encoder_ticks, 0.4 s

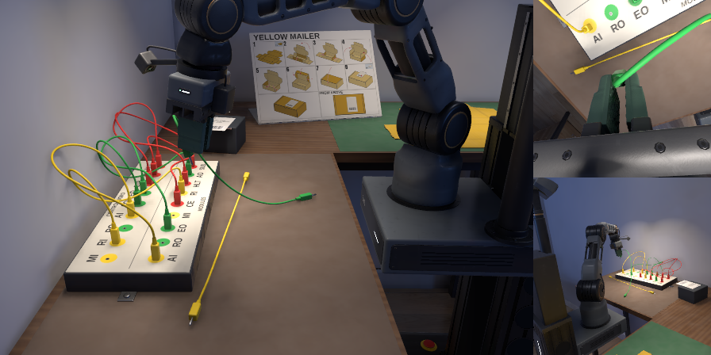R joints -37 29 70 -8 75 54, 507 306 213, 17 -4 -98, -27 -96 -1, 11. Torso joints 437. Base. Camera 373 971 442, 4 -92 -40, -100 -4 0
1627,2372,2840,1959,2906,2664,11,437,0,0,2048

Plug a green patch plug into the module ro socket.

1618,2364,3080,1786,2522,2629,0,437,0,0,2048
